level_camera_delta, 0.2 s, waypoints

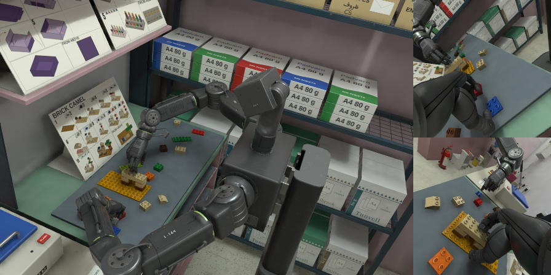R -140 926 1119, 0 100 0, -38 0 -92, 44, tips 12 11 104, 20 67 105, 6 68 105, -9 34 54, -18 33 50. L -177 968 854, 0 100 0, -39 0 -92, 26, tips 13 -13 91, 13 -66 91, 5 -36 62, -9 -34 55, -17 -33 50. Base. Camera 1024, 8 56 83, 99 -14 0

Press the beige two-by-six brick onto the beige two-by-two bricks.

R500510500500500500501t500501500i500500500m500500500r500500501l500500501 L500500500500500500501t500500500i500500500m500500499r500501500l500500500 B500500500
